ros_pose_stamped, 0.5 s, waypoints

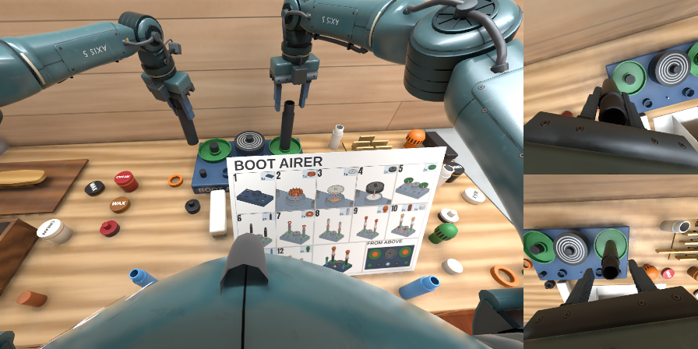R 629 -114 220, 0 0 -100, 20 -98 0, 62. L 635 186 200, 18 -9 -98, -47 -88 -1, 35. Base. Head -3 49. Camera 107 -5 531, 65 -4 -76, -6 -100 0
right_pose: {position: {x: 0.6286, y: -0.1143, z: 0.2200}, orientation: {x: -0.995, y: -0.102, z: -0.001, w: 0.001}}
right_gripper: {position: 0.0616}
left_pose: {position: {x: 0.6348, y: 0.1855, z: 0.2004}, orientation: {x: 0.966, y: -0.240, z: 0.097, w: 0.020}}
left_gripper: {position: 0.0346}
base: {forward: 0.0000, left: 0.0000, turn_left: 0.000}
head: {pan: -0.059, tilt: 0.860}

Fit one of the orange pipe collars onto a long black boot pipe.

right_pose: {position: {x: 0.6239, y: -0.1816, z: 0.2893}, orientation: {x: -0.987, y: -0.160, z: -0.002, w: 0.001}}
left_pose: {position: {x: 0.6160, y: 0.1327, z: 0.2087}, orientation: {x: 0.953, y: -0.288, z: 0.092, w: 0.029}}
left_gripper: {position: 0.0298}
base: {forward: 0.0001, left: 0.0000, turn_left: 0.000}
head: {pan: -0.060, tilt: 0.859}
